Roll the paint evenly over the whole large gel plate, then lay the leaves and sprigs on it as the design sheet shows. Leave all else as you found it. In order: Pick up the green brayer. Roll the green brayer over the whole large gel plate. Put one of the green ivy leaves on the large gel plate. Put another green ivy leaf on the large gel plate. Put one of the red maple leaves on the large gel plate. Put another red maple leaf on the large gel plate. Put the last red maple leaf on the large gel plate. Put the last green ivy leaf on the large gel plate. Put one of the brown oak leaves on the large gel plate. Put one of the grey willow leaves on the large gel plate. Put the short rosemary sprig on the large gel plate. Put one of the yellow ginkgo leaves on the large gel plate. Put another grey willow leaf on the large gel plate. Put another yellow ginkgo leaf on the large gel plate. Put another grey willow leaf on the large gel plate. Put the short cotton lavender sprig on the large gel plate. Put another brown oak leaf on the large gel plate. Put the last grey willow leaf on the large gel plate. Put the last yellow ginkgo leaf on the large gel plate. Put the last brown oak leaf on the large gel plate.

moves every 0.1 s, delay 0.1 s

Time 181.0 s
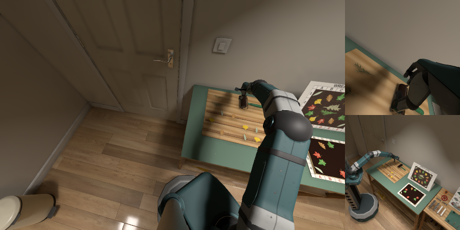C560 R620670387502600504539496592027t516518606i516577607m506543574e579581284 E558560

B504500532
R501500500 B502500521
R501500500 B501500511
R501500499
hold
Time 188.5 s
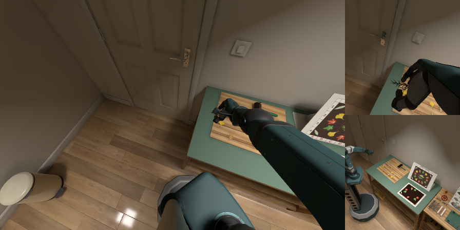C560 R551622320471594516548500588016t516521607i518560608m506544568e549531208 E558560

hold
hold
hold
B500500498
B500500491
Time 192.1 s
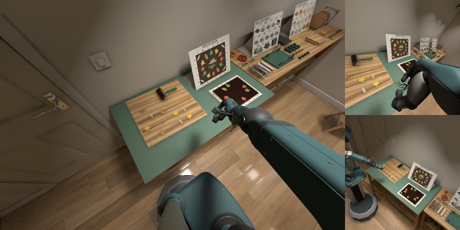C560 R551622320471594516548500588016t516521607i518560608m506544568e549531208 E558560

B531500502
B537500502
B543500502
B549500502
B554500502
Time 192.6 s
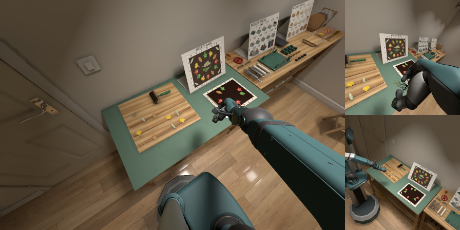C560 R551622320471594516548500588016t516521607i518560608m506544568e551531209 E558560

B558500503
B562500503
B566500502
B569500502
B572500502
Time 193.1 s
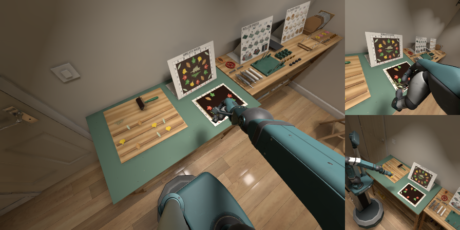C560 R551622320471594516548500588016t516521607i518560608m506544568e549531208 E558560

B574500502
B575500502
B575501503
B575501503
B575500501
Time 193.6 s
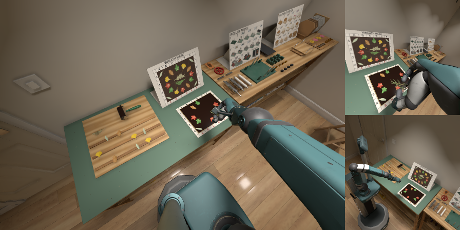C560 R551622320471594516548500588016t516521607i518560608m506544568e552531210 E558560

B574500500
B573500501
B570500502
B567500502
B564500502
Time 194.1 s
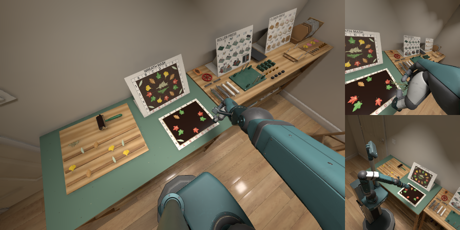C560 R551622320471594516548500588016t516521607i518560608m506544568e552531210 E558560

B560500502
B555500502
B550500502
B545500501
B540500501
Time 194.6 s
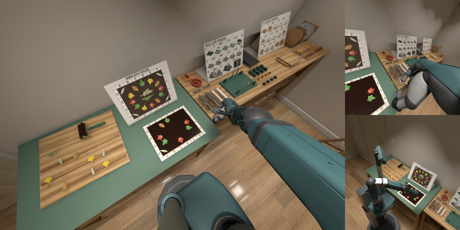C560 R550622320470594516548500588016t516521607i518560608m506544568e551531209 E558560

B534500501
B528500501
B521500501
B514500500
B507500500
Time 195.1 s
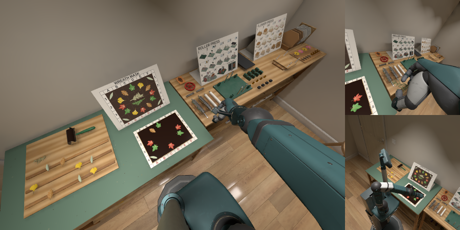C560 R550622320470594516548500588016t516521607i518560608m506544568e549531208 E558560

B503500502
B501500509
B502500519
B503500530
R499500500500500500500 B504500541
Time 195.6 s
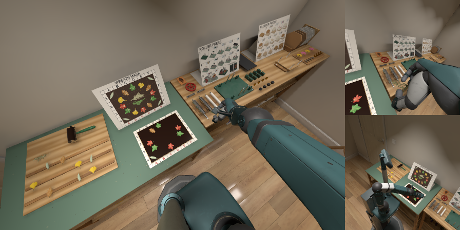C560 R551622320471594516548500588016t516521607i518560608m506544568e549531208 E558560

B504500551
B505501559
B506501566
B507501572
B507501577
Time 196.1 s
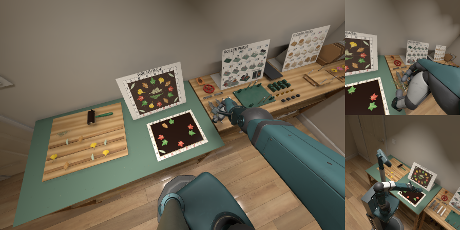C560 R550622320470594516548500588016t516521607i518560608m506544568e549531208 E558560

R499500500 B508501580
B508501581
B508501582
B507501581
B507501579
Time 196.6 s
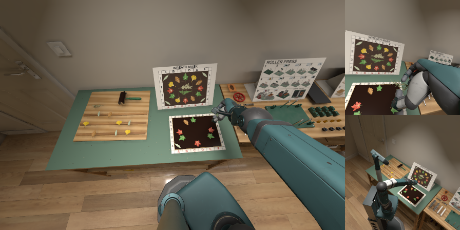C560 R550622320470594516548500588016t516521607i518560608m506544568e549531208 E558560

B507501574
B507501568
B506501562
B505501554
B504501546
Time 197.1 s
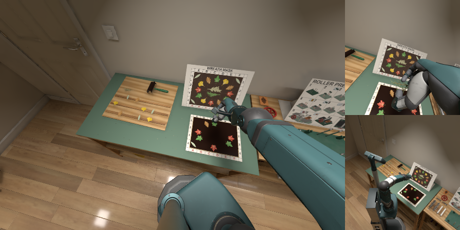C560 R550622320470594516548500588016t516521607i518560608m506544568e549531208 E558560

B503501536
R501500500 B502501525
B501500514
R501499500
hold
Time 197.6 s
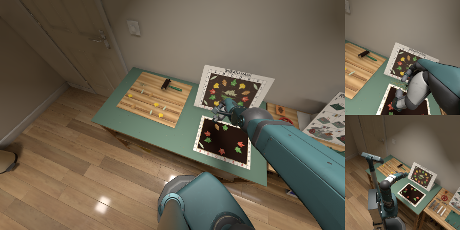C560 R550622320470594516548500588016t516521607i518560608m506544568e549531208 E558560

hold
hold
R505511499500501500500
R511524497500503500500
R518538496500504499500
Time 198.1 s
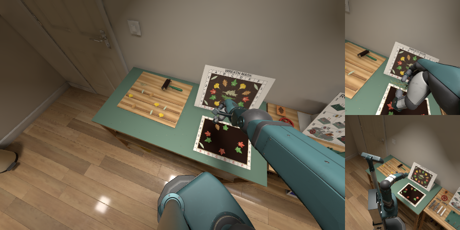C560 R553626320471594516550500587016t516521607i518560608m506544568e549531210 E558560

R523548495500505499500
R525554494500506499500
R527556493499506499500
R527557493499506499500
R527557493500506499500
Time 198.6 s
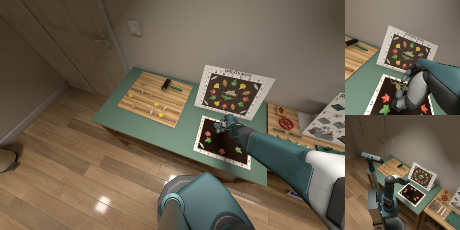C560 R563651317473595518557501582016t516521607i518560608m506544568e552532226 E558560

R528557493500506499500
R528557494500506499500
R526556494500506499500
R525552494500505499500
R521542494500504499500
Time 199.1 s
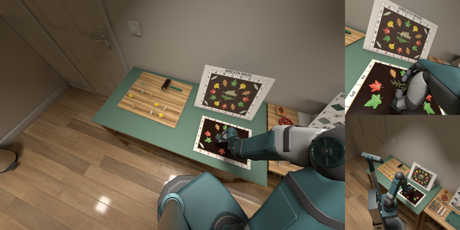C560 R576680314477595520565500576016t516521607i518560608m506544568e563544256 E558560

R516531496500503499500
R509517497
R504506498500501500500
hold
hold
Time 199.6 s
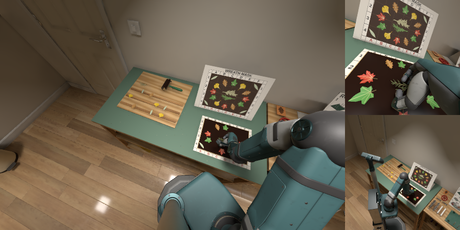C560 R581692313478595520568500573016t516521607i518560608m506544568e571555268 E558560

hold
hold
hold
R501500500
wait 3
R500506500
R500512500
R500514500
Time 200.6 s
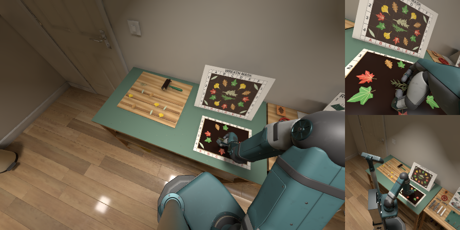C560 R582692313478596520568500573016t516521607i518560608m506544568e572556268 E558560

R500510500t499501499
R500505499t499500500i500499500
Rt500499500i500501500
Rt500497500i500503500
R500500500t499495501i499506500
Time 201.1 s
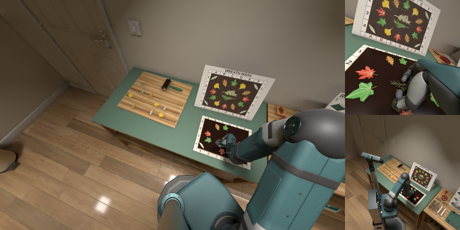C560 R582697313478596520568500573016t516521607i518560608m506544568e573560272 E558560

Rt500498500i498512500m500500502
Rt501502499i499510499m500500504
Rt501505499m500500505
hold
hold
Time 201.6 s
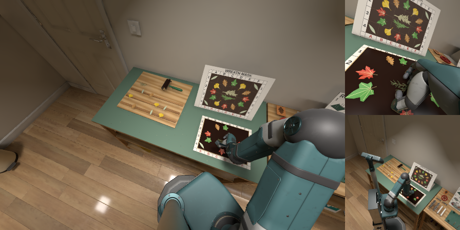C560 R581697313478596520568500573022t516521606i517572607m506543573e573560272 E558560

R495489502500497499500t499495500i499505500m500500501
R487480506500494498500
R468482516499487497500
R450490526497479496500t500498500
R440494531497475495500
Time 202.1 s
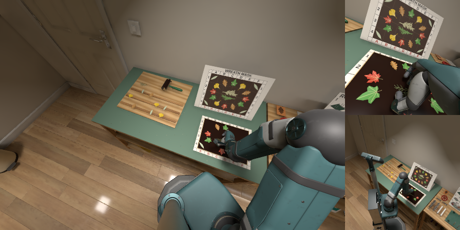C560 R573691318479596516558499582028t516517607i516577607m506543574e564554269 E558560

R436494531498475494500
R435494531499476495500
R434495531499476495500
R433496531499477494500
R433497531500478494500
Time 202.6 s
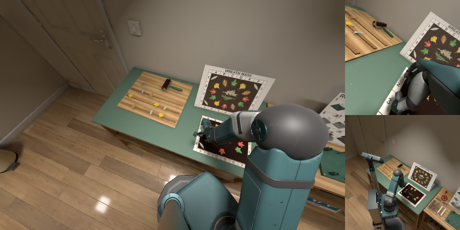C560 R545688332485599505521498598029t516517607i516577607m506543574e550554271 E558560

R433498530500479495500
R432499530500479494500
R433499530501480494500
R434500530501481495500
R434500529501482495500
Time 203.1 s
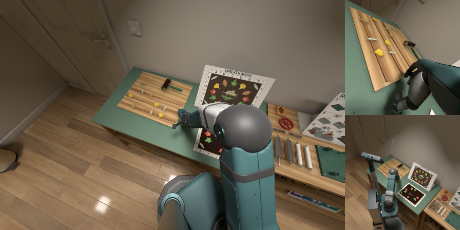C560 R512687348495600500483499598029t516517607i516577607m506543574e534561275 E558560

R436501527501483495500
R448501522501487496500
R462500516501491497500
R479500509501495499500
hold
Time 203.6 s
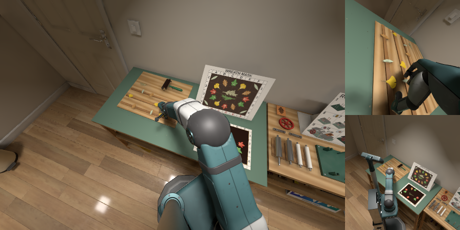C560 R484688362504600501457501590029t516517607i516577607m506543574e521572280 E558560

hold
hold
hold
hold
R497511498
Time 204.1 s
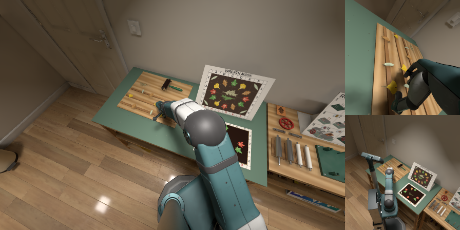C560 R483688362504600501456500590029t516517607i516577607m506543574e521572280 E558560

R495522496500500501500
R495523497
R498516499t501505500i501495500
R500508500
Ri501495500
